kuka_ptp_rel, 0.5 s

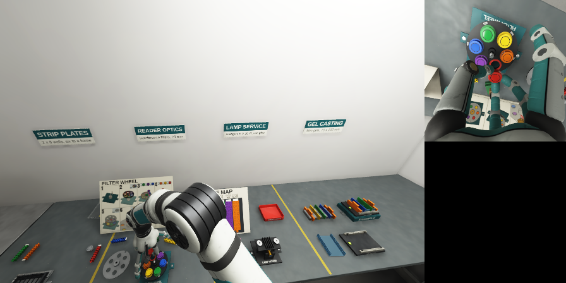R joints -48 40 94 0 46 -7, 442 429 942, -1 0 -100, 58 82 -1, 22, tips 0 -18 145, 89 -29 145, 11 16 146, -11 16 146, -96 -31 142. Torso joints 738. Base. Head -6 27. Camera 33 181 1714, 89 -9 -45, -10 -100 0

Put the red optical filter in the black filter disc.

PTP_REL {A1 0.00, A2 1.92, A3 -0.46, A4 0.00, A5 -1.46, A6 -0.01}
GRIP(6.8)
